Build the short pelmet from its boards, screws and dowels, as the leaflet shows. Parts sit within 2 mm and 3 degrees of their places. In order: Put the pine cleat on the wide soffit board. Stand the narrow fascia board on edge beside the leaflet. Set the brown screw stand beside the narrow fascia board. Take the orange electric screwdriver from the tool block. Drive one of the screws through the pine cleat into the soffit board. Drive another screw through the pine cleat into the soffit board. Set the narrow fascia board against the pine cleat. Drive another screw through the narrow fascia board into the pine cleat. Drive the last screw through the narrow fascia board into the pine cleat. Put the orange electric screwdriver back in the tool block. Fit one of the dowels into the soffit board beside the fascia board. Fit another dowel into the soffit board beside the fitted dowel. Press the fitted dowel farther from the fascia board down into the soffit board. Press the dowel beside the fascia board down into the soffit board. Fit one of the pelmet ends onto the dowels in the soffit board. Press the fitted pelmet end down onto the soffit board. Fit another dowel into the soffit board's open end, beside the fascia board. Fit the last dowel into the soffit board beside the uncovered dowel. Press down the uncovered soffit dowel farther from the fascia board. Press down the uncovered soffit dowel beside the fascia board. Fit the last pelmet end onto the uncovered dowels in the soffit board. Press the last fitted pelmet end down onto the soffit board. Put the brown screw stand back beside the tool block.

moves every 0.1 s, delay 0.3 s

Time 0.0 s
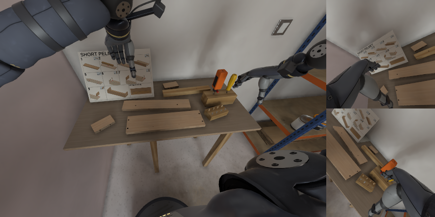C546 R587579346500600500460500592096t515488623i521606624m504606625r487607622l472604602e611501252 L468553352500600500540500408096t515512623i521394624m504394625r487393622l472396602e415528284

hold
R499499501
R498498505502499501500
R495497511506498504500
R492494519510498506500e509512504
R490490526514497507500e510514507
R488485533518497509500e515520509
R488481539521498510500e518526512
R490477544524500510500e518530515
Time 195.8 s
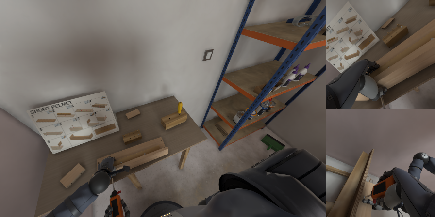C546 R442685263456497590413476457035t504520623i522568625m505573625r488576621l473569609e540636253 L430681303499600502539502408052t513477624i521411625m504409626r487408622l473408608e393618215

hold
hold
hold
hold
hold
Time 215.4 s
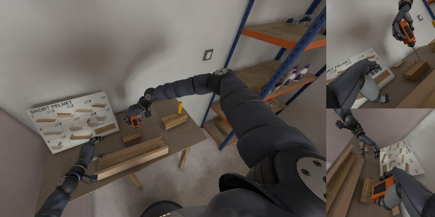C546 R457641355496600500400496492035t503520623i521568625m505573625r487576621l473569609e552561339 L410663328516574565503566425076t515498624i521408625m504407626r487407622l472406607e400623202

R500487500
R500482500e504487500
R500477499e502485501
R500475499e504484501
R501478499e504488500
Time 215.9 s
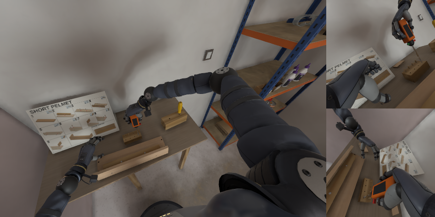C546 R458638355496600500400496492035t503520623i521568625m505573625r487576621l473569609e553558338 L410663328516574565503566425076t515498624i521408625m504407626r487407622l472406607e401623202

R500481500e502490500
R500490500e501496500
R500495500e500497500
Re500498500
hold
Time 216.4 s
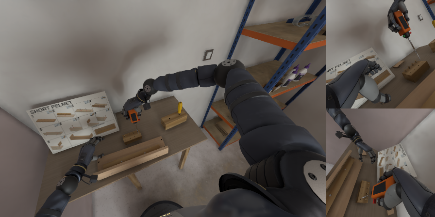C546 R457628355496600500400496492035t503520623i521568625m505573625r487576621l473569609e555552339 L410663328516574565503566425076t515498624i521408625m504407626r487407622l472406607e401623202

R502498500
R510495499501500502500
R520491497503500503500
R528488494507500506500
R530489493511500509500e539486491
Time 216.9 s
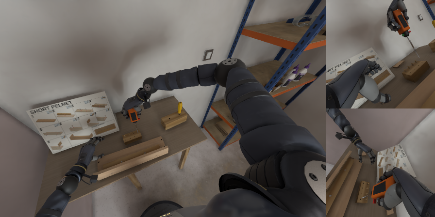C546 R458627355496600500400496492035t504520623i521568625m505573625r487576621l473569609e557552338 L410664328516574565503566425076t515498624i521408625m504407626r487407622l472406607e401623202

R521494492512499510500e528489492
R509498492512499509500e519497494
R502501492511499509500e517510495
R501502492510499509500e522528494
R503501493511500509500e525539490 Le500500499
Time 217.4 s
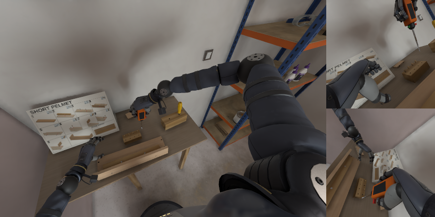C546 R470623352481597517402483490035t504520623i521568625m505573625r487576621l473569609e573547335 L410663328516574565503566425076t515498624i521408625m504407626r487407622l472406607e400624202

R505501493512500510500e525545486
R505501492514499511500
R503505491515500512500t506534490i500485496
R499508490514500512500 L500499499
R496515487513499511500 L505495499
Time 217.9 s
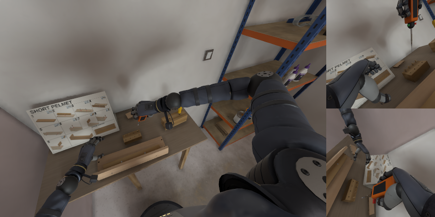C546 R470623349464586536407468484035t504520623i521568625m505573625r487576621l473569609e587568328 L410663328516574565503566425076t515498624i521408625m504407626r487407622l472406607e400623202

R493521484513499510500 L512491498
R494525481512500509500 L518485497
R497527479512501508500t506532491i498486496 L523480495
R499528477513501508500 L528476495499500500500
R507527476515501507500 L532472495
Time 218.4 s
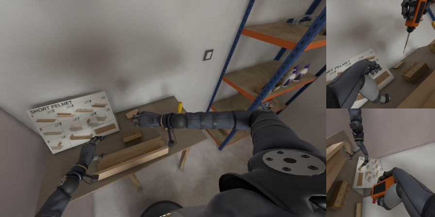C546 R468632341447564556415454472035t504521623i522568625m505573625r488576621l473569609e592599310 L415659327516574565503566425076t515498624i521408625m504407626r487407622l472406607e399622201

R516526477516502505500 L535470494e484488507
R523525477517502505500 L540471495498499500500e487491513
R526524476517503505500 L543472497496497500500
R528524477517503504500 L545477499492496501500
R527523477518503504500 L546484501488494501500
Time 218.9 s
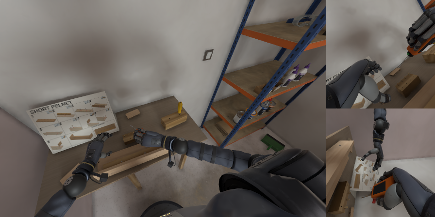C546 R473646330442538572421453461035t504520623i521569625m505573625r488576621l473569609e591623271 L434645324515575564504564423076t515498624i521408625m504407626r487407622l472406607e391616204

R526523478518503505500 L543492504485493500500
R526523478517503505500 L540498506484492500500e531516545
R524521472515503503500 L537501507484492501500
R522518464514505502500 L536502507484492501500
R518513457510506501500e497489467 L536502506483492501500
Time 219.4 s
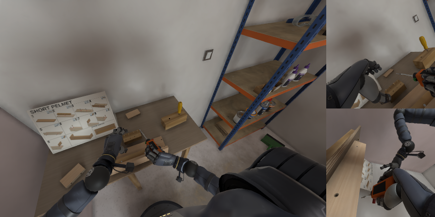C546 R487657318444510582422461452036t505520623i521569625m505573625r488576621l473569609e582627237 L455638324509587549512548413076t515498624i521408625m504407626r487407622l472406607e401623224

R513507452505507499500e506484469 L536501505484491501500
R509504451503507497500e511480471 L536504506484491501500
R509503450502507497500e512480476 L535509507484492501500
R509508452501506497500e509483481 L530521507487494500500e529491528
R509516455500505497500t505533490e505489487 L524535506490495500500e510487525
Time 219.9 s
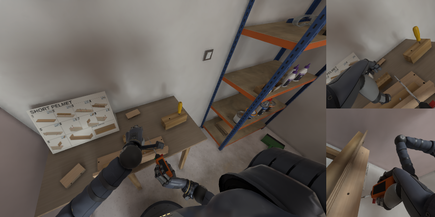C546 R498665296453494588417470454036t505520623i521569625m505573625r488576621l473569609e582620219 L475639327502598521526520406076t515498624i521408625m504407626r487407622l472406607e427627246

R506527467499503498500e499501500 L514544506493496500500e498487520
R504537481498501498500e494512513 L508547505e492488516
R500535494e489517517 L503543503499499500500e490490512
R498526502 L501537502e492491510
R498514503499500500500 L501533500499500499500e495493508
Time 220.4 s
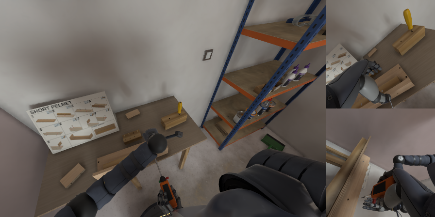C546 R503677273461497592411474462035t504520623i521569625m505573625r488576621l473569609e583617216 L489659330500600501536501407076t515498624i521408625m504407626r487407622l472406607e433621259

R499505501 L500531499e499498502
L500527499e504503497
L500522499e505504496
L500514500
L500505500
